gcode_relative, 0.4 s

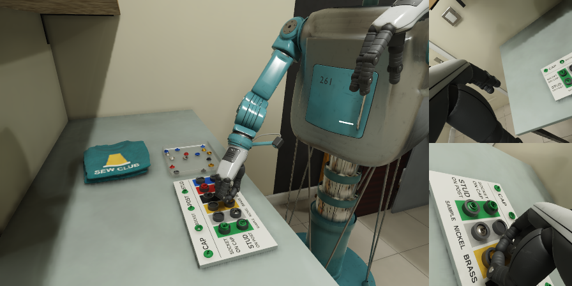R 530 -1 27, 3 1 -100, 95 32 3, 0, tips 17 37 106, 19 52 109, 6 44 69. L 398 222 349, 0 0 -100, -100 0 0, 96, tips 15 12 123, 21 -106 124, 4 -106 125. Base. Camera 866 431 429, -51 -76 -41, -83 56 0

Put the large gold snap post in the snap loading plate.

T1 G91 G1 X-0.2 Y-0.2 Z-4.1
